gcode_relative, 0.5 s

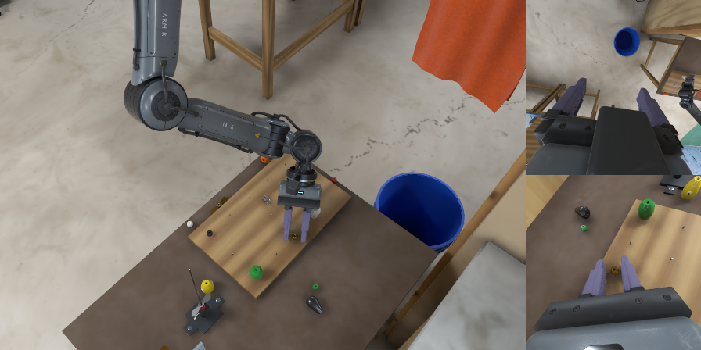R 431 -325 30, 41 -58 -71, -82 -58 0, 29. L 541 374 592, 0 0 -100, 0 -100 0, 94. Base. Camera 710 -742 1040, -37 40 -84, 74 68 0

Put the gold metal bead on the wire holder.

T1 G91 G1 X0.5 Y0.2 Z0.0 A0.1 B-0.2 C-0.1 S9.3
